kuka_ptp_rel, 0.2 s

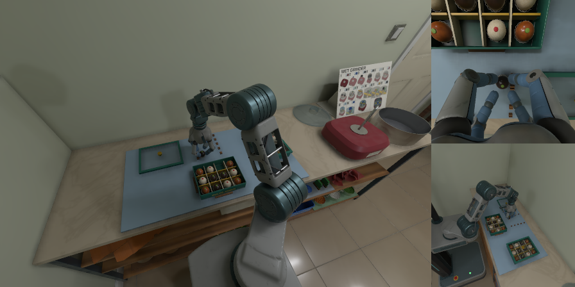R joints 39 -60 29 95 0 55 -25, 576 45 59, 0 0 -100, 70 72 0, 36, tips 0 -28 157, 28 0 157, 0 27 158, -27 0 157. Torso joints 512. Base. Camera 17 140 704, 66 -20 -73, -29 -96 0

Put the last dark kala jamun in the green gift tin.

PTP_REL {A1 -0.06, A2 0.02, A3 1.14, A4 0.43, A5 0.02, A6 -1.57, A7 0.02}
GRIP(36.1)
